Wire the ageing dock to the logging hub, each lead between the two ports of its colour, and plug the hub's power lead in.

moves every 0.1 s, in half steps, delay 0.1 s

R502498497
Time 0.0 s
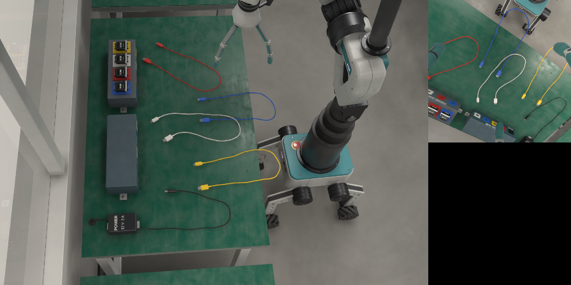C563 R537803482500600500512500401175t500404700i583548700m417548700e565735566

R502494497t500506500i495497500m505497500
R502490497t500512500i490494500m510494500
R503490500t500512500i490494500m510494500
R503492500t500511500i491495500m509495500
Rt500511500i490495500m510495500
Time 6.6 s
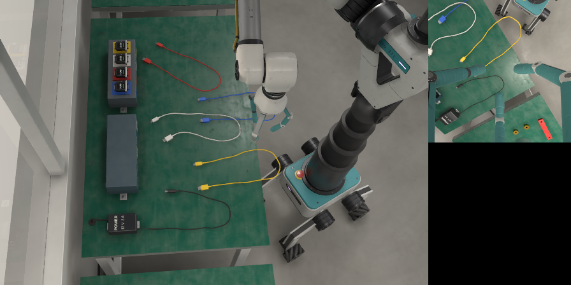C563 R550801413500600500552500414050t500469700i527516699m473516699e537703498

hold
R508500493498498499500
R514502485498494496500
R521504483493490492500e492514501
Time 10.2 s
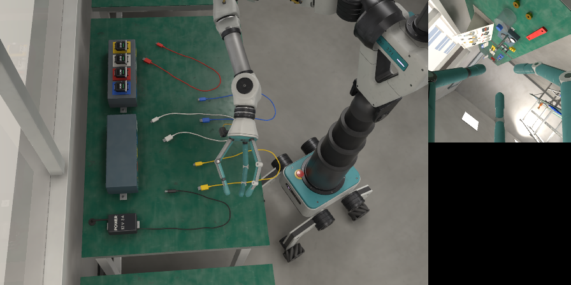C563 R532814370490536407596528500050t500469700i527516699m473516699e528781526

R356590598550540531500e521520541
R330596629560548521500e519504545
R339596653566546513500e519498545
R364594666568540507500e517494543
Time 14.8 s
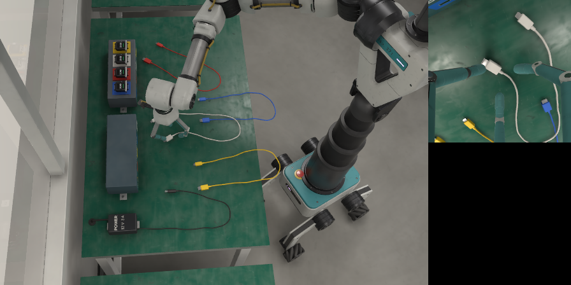C563 R483877447509599507577488563050t500469700i527516699m473516699e526784518

R502520501499512502500
R502516501
R502514501502504501500
R503510500
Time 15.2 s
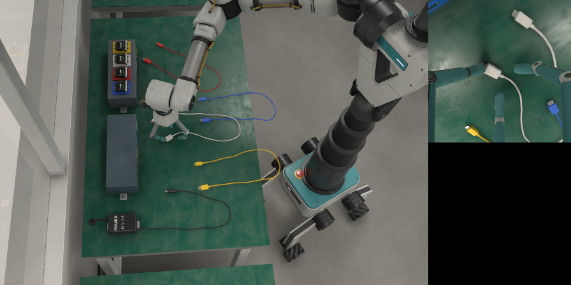C563 R483880448509599506581489557050t500469700i527516699m473516699e527786518

R504508498
R504506501500500500500
hold
hold
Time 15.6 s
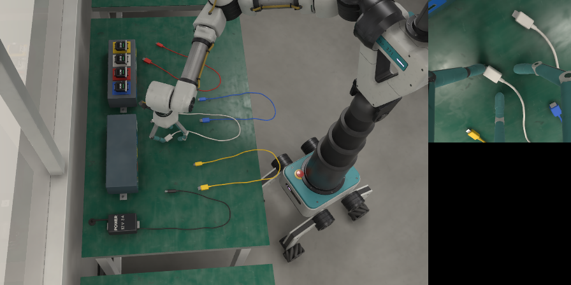C563 R483881447509599506582489557051t500468700i527516699m473516699e527787517

Ri498499500m502499500
Ri496498500m504498500
hold
Ri496498500m504498500
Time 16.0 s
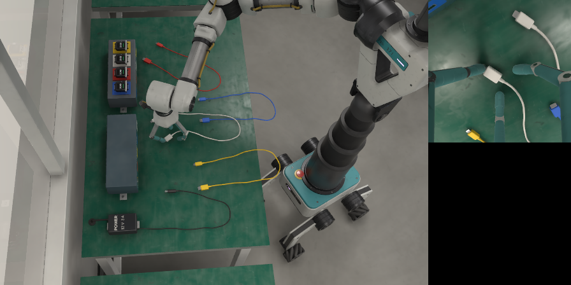C563 R483882448508599506582490557046t500468700i524514699m476514699e527787517

Ri496497500m504498500
Ri496497500m504497500
Ri496498500m504497500
Ri496498500m504498500
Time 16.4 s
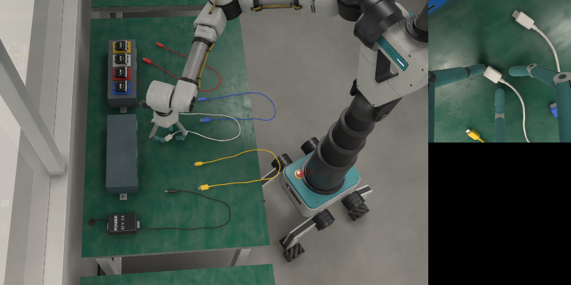C563 R483882448508599506582490557038t500468700i519511699m481511699e527787518

Ri496498500m504498500
Ri496498500m504498500
Ri496498500m504498500
Ri496498500m504498500
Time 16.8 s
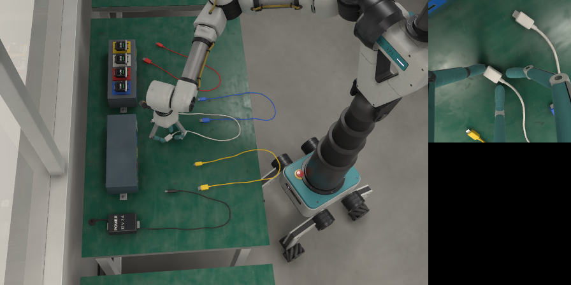C563 R483882448508599506582490557031t500468700i514509699m486509699e527787518

Ri496498500m504498500
Ri496498500m504498500
Ri496497500m504497500
Ri496497500m504497500
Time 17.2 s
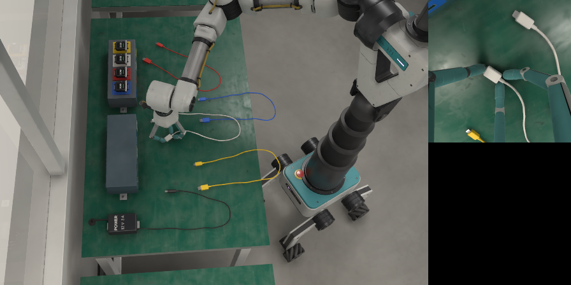C563 R483882448508599506582490557025t500468700i510506699m490506699e527787518

Ri500499500m504497500
Rt500504499i497498498m503498498
R504502501500500500500
R508502503493500512500i497498499
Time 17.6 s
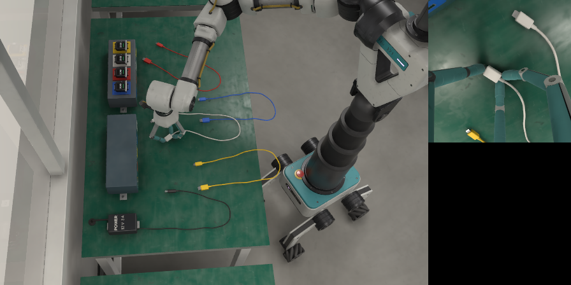C563 R483882448508599506582490557022t500468699i509505699m492505699e527787518

R512500507483500525500m502498499
R515498509478500536500
R515496509472500539500
R515496507471500541500
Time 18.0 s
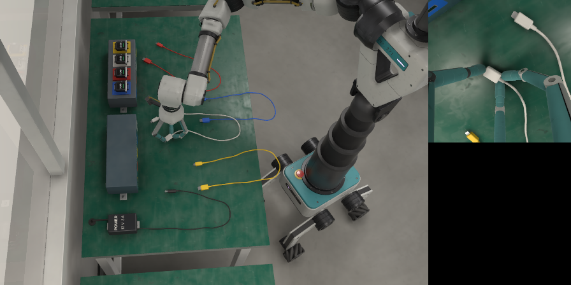C563 R483882448495600498582505557021t500469699i508505699m492505699e529787526

R516496505471500541500i498499499m503498499
R513496503478500528500t500501500i498499499
hold
hold
